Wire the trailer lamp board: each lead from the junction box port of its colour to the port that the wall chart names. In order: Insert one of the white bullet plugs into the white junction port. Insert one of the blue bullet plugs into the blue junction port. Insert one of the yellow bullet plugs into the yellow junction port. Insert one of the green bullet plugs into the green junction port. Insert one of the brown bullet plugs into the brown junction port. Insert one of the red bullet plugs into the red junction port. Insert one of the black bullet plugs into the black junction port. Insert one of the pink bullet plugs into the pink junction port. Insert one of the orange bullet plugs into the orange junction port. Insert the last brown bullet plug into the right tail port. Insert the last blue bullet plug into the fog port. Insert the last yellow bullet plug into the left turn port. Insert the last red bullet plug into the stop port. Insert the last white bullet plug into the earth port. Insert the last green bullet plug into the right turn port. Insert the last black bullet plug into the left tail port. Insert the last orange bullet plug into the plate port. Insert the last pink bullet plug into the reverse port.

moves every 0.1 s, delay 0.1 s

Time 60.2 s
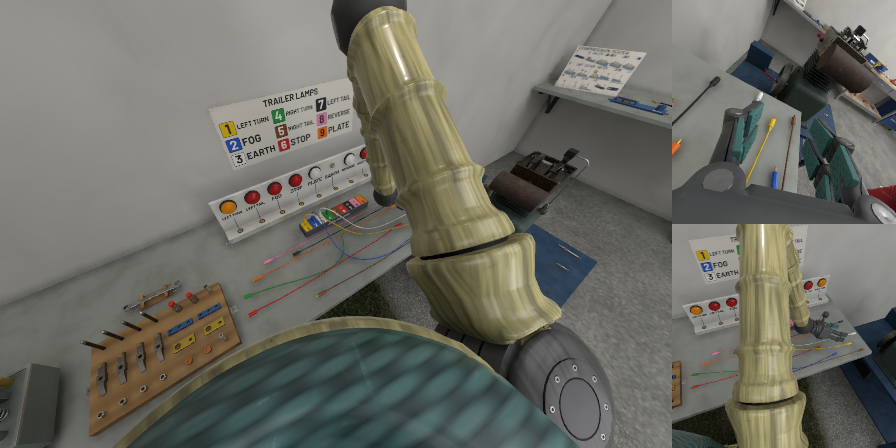C549 R592653418580545539553476419062e513515371 E474549

R554513495512497499500e539527521
R546517496512497501500e542525519
R534520498510496502500
R523521500508496503500
R513517501506496504500
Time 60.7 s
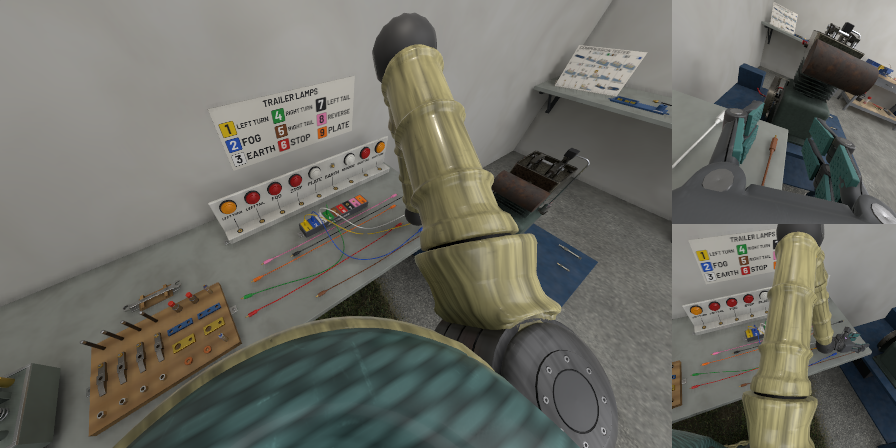C549 R618661416578534552557493418062e533528381 E474549

R506511501503497503500
R502505500
R500501499
R499500499
hold
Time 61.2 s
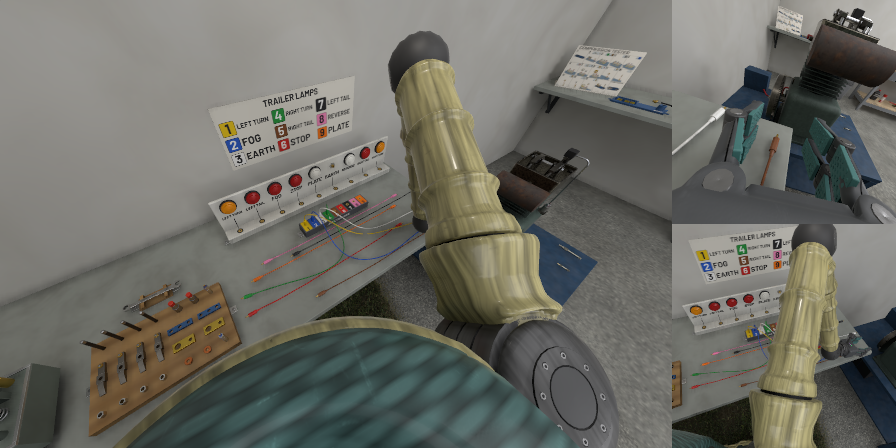C549 R622666416575534557561500420062e540533384 E474549

hold
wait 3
R499499500
hold
hold
hold
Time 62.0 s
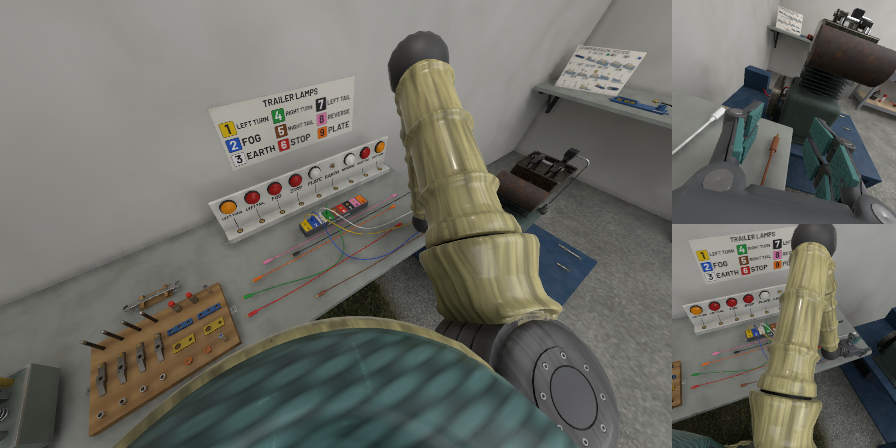C549 R622666416575534557561500420062e540533383 E474549

R501503501501502500460
R502508503501503500460
R504514506500505500460
R505517507500507500475
R504517505500505500500
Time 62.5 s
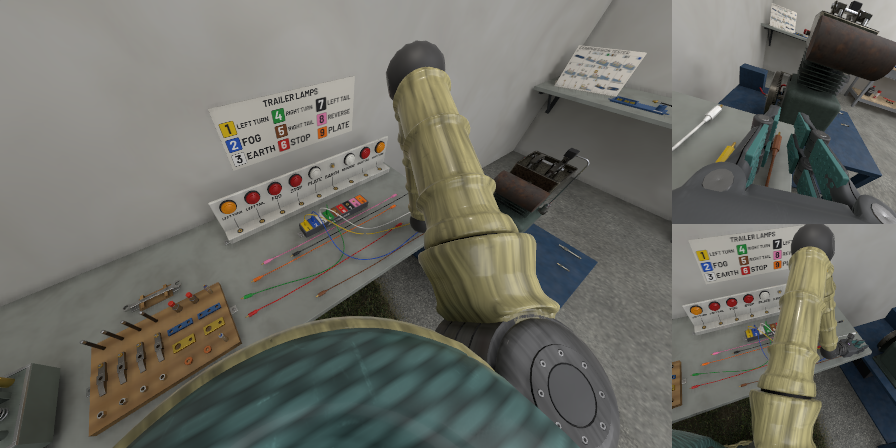C549 R624671418578534553556500417022e540537385 E474549

R502513502500503500500
R501509500e504509503
R500505500e505503501
hold
hold
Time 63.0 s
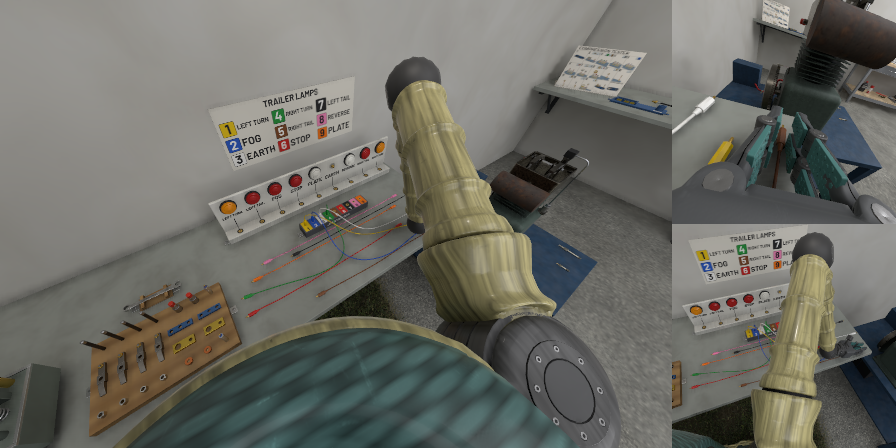C549 R625676420580534549552500415017e541543387 E474549

hold
hold
hold
R500500500500500500483
hold
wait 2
